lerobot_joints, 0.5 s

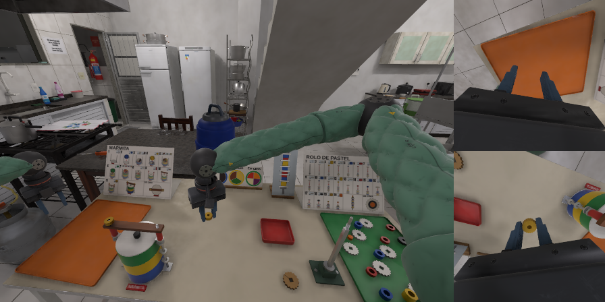R joints 105 36 -108 127 -86 76 -104, 578 -49 247, 0 0 -100, -21 98 0, 27. L joints 95 64 -104 87 92 -80 -116, 820 558 181, -1 0 -100, 66 -75 0, 48. Torso joints 702. Base. Camera 154 -17 711, 87 -20 -46, -22 -98 0
{"right_j1.pos": 105.2, "right_j2.pos": 36.4, "right_j3.pos": -108.0, "right_j4.pos": 126.9, "right_j5.pos": -85.7, "right_j6.pos": 75.7, "right_j7.pos": -104.2, "right_grip.pos": 25, "left_j1.pos": 94.6, "left_j2.pos": 63.7, "left_j3.pos": -104.4, "left_j4.pos": 86.9, "left_j5.pos": 92.5, "left_j6.pos": -79.7, "left_j7.pos": -115.7, "left_grip.pos": 43, "t1.pos": 702.0, "forward.pos": 0.0, "left.pos": 0.0, "turn_left.pos": 0.0}

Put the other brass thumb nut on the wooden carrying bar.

{"right_j1.pos": 104.3, "right_j2.pos": 22.0, "right_j3.pos": -101.5, "right_j4.pos": 118.7, "right_j5.pos": -81.5, "right_j6.pos": 78.4, "right_j7.pos": -143.8, "right_grip.pos": 0, "left_j1.pos": 94.7, "left_j2.pos": 63.7, "left_j3.pos": -104.4, "left_j4.pos": 87.1, "left_j5.pos": 92.4, "left_j6.pos": -79.8, "left_j7.pos": -115.5, "left_grip.pos": 43, "t1.pos": 702.3, "forward.pos": 0.0, "left.pos": 0.0, "turn_left.pos": 0.0}
